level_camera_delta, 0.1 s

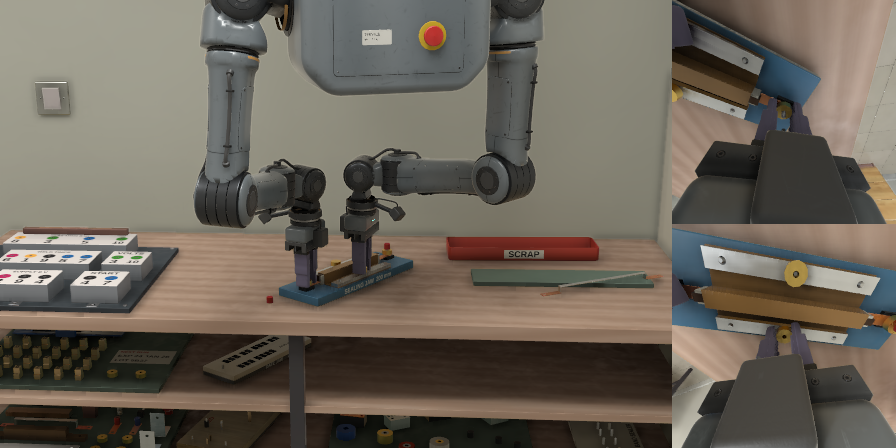R 51 668 2063, -1 100 0, 36 0 93, 22. L -68 668 1980, 0 100 0, -43 0 -90, 21. Base. Camera 713, 0 27 96, 100 1 0

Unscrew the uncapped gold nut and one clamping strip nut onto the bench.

R501500500501446500479 L501500500500444500479 B500500500
